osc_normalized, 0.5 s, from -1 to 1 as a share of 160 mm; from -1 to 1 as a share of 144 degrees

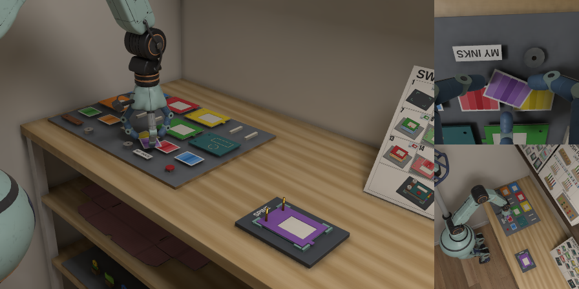R 424 33 33, 0 0 -100, 50 87 0, 59, tips 0 -37 139, 32 19 139, -33 19 139. Base. Camera -264 -878 580, 64 62 -44, 70 -71 2

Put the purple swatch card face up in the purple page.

[-0.005, 0.003, -0.076, 0.000, 0.000, 0.000, 0.17, 0.000, 0.000, 0.000, 0.000, 0.000, 0.000, 0.000, 0.000, 0.000, 0.000, 0.000, 0.000]
